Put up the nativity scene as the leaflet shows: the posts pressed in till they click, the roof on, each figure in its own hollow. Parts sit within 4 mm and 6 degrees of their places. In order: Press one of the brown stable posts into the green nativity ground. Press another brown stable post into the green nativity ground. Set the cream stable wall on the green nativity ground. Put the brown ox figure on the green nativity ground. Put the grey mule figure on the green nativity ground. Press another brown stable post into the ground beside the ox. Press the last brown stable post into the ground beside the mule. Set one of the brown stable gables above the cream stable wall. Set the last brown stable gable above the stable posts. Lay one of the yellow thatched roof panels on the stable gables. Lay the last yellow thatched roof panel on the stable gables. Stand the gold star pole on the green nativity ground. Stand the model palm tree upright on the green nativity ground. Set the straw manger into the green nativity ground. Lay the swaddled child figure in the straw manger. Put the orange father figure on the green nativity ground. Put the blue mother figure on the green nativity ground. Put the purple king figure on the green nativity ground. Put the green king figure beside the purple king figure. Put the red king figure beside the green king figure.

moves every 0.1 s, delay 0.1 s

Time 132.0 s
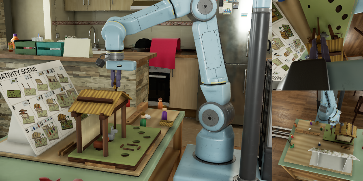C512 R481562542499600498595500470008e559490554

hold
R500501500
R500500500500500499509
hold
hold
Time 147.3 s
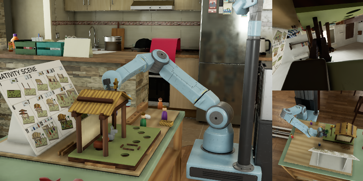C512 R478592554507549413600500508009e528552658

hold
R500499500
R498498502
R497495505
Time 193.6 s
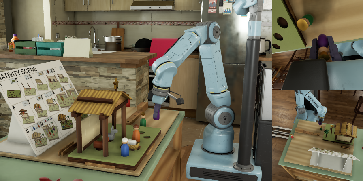C512 R519599563484599506530499595024e580515617

R469500462
R467501469
R470502483
R476503494
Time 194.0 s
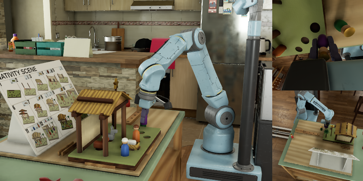C512 R506599548484599506530499595024e562522608

R485504500
R493506501
R498504501
R499502501
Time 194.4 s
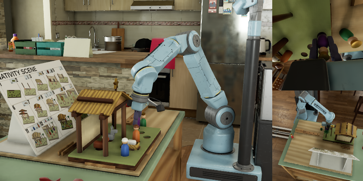C512 R500601548484599505530500595024e556525606

hold
R500500500500499500500
hold
R500500500500500500500
hold
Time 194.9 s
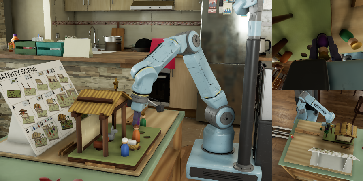C512 R500601548484599505530500595024e556525606

R500501500
R500503499
R500504499
R500504500
R500504500
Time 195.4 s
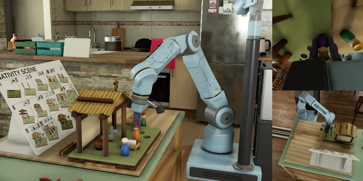C512 R500602547484599505530500595024e556526606

R500505500
hold
R500502500500500500510
hold
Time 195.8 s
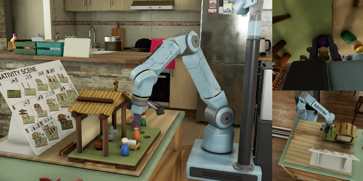C512 R500604548484599505530500595024e555526606

R500501500
hold
hold
R500498498
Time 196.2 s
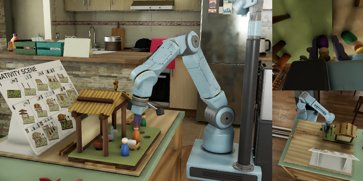C512 R500604548484599505530500595035e555526606

R499497497
R499495498
R500491500e499500503
R500480500
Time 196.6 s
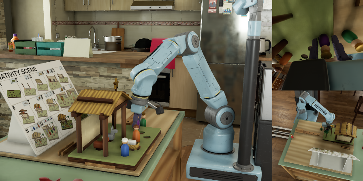C512 R500601547484599505530500596035e555526606

R500470500
R504468502500499501500
R507470505501496502500
R512480511501493504500
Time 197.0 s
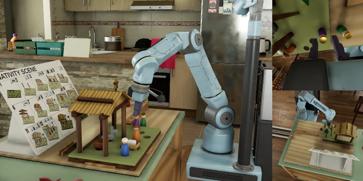C512 R501590547482598505528500596035e559524607

R516490517501490507500
R515497524502489508500
R511501526502488508500
R506508522501491506500
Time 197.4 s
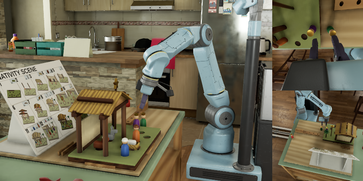C512 R507586556472596504513500599035e571518613

R502514517500494504500
R500514509500496502500
R500508503
R500504500
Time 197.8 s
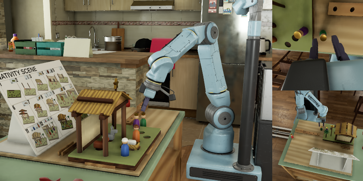C512 R508591562466594501504500600035e578515617

hold
hold
hold
R500507500
R500514501
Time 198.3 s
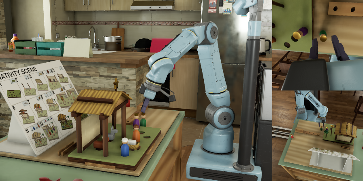C512 R508592562466594501505500600035e578515617

R499522501
R500526500501500501500
R500526500
R500521501500500500500
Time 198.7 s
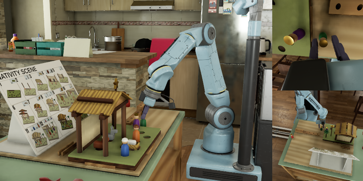C512 R508602562466594502504499600035e573517615

R500514502
R500507502
R500502501
hold
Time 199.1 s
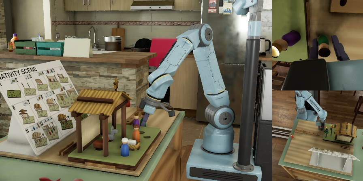C512 R508607563466594502504499600035e571518614

hold
R501500500500500500485
hold
R500500500
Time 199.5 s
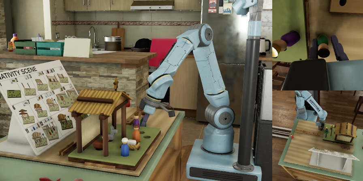C512 R508607563466594502505499600029e571518614

hold
hold
hold
R500500500500500500490
hold
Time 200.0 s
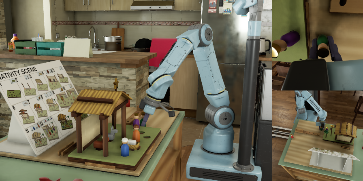C512 R508607563466594502505499600025e571518614

hold
hold
R501497500
R501493499
R505486494
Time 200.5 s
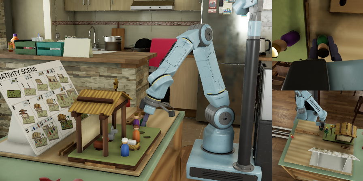C512 R508607563466594502504499600024e571517615

R510479485
R514479473
R512488461
R503496456
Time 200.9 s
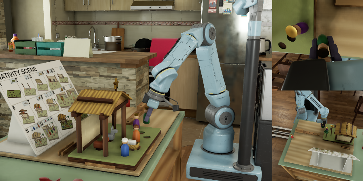C512 R512598554466594502505499600024e573517612

R490499456
R482501465499499500500
R482504477
R487505487
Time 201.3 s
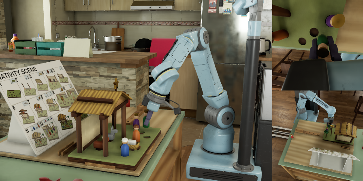C512 R509598538466594502504499600024e564522604

R493505494
R498504499
R500503500
hold
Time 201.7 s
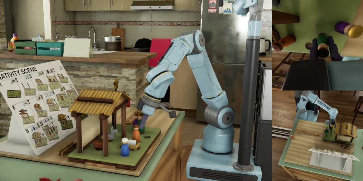C512 R505600535466594501504500600024e560525601

hold
hold
R500501500
R500503500
R500504500
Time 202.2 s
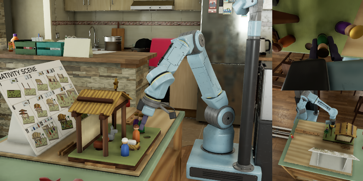C512 R505601535466594501504500600024e560525601

R500505500
R500505500
R500504500
R500503500
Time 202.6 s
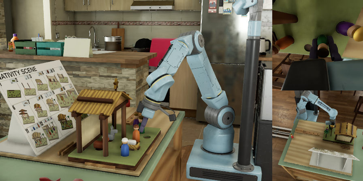C512 R505603535466594501504500600024e560525600

R500502500501501500511
hold
R500501500500500500500
hold
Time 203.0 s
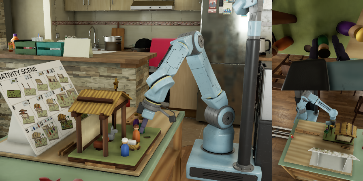C512 R505604535466594502504499600036e559525600

R500499500
R500498498
R500497497
R500494498
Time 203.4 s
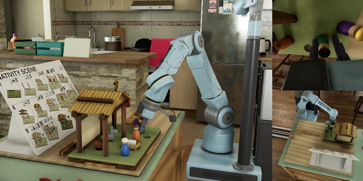C512 R505603534466594502504499600036e559525600

R500489499
R500476500e503497506
R499465501
R498460507
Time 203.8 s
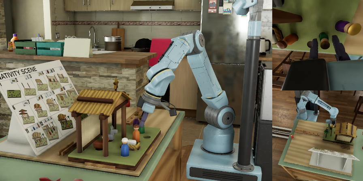C512 R505595534466594502504499600036e560525601

R498465514500500499500
R496476528
R494489541500500499500
R494496548
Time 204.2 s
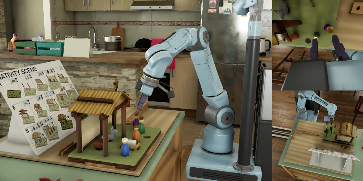C512 R504582543467594502504500600036e566521607

R493499551500500499500
R493500552
R492500552500500498500
R493500553
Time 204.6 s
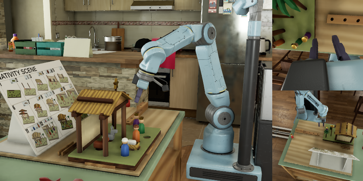C512 R501582566468595502504500600036e575516617

R493500554
R493499553500500499500
R492500552
R492501552500500499500
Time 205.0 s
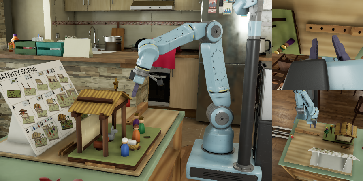C512 R498582589470595501504500600036e584514623

R493500553500500499500
R493500553500501498500
R492500554
R492500553501500499500
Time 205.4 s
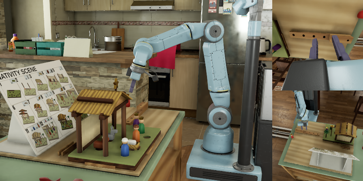C512 R494582613472596501504501600036e586513626

R493501551501500499500
R493504552
R493508551500500499500
R494516542500500499500
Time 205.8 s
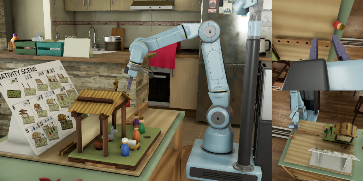C512 R491583636473596501504500600036e584514630

R496523531
R498519519
R499511509
R500505503
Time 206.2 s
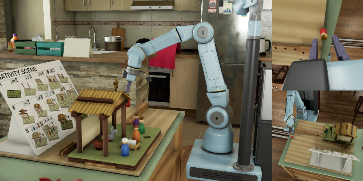C512 R489591648474597501504500600036e579515635

hold
hold
R499506500500500499500
R499514500
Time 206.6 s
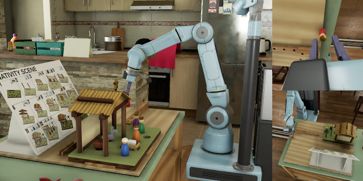C512 R489593648474597501504500600036e578515635

R500522500
R501526499
R500526500
R500521501
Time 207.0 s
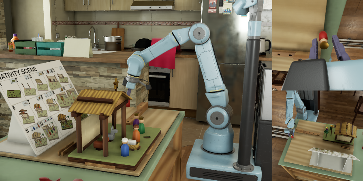C512 R489603648475597501504500600036e574517637

R501514501
R500507501
hold
R500501501
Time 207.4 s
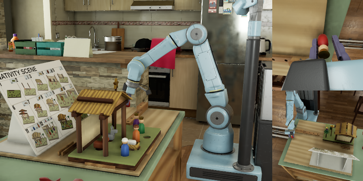C512 R489607648475597501504500600036e572517638

R500500501500500500484
R500500500
hold
hold
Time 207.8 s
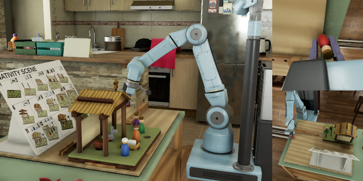C512 R489607649475597501504500600025e572517638

hold
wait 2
R500500500500500500490
hold
hold
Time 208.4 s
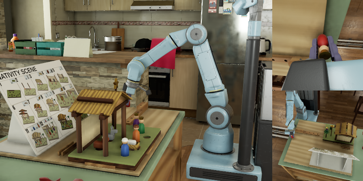C512 R489607649475597501504500600024e572517638

R500499500
R500496500
R501490499
R502476493
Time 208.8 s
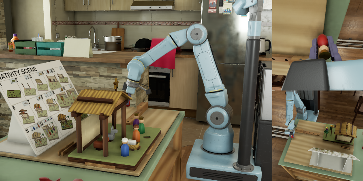C512 R490605648475597501504500600024e573517638

R504463486
R507458476
R509460468
R511466460
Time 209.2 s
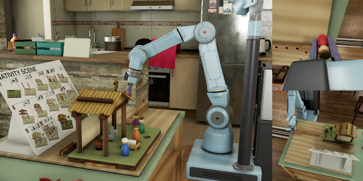C512 R492588639475597501504500600024e583514632

R512474455
R513485451
R514494448
R514499447
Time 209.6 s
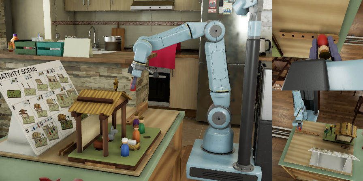C512 R498581617475597501504500600024e590513626

R514500447
R514500447
R513500447
R513500446
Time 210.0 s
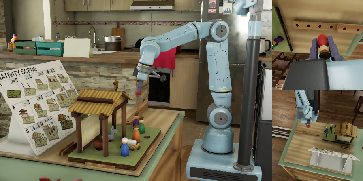C512 R504581594475597501504500600024e591513623

R512500447
R512500446
R511501446
R511500446
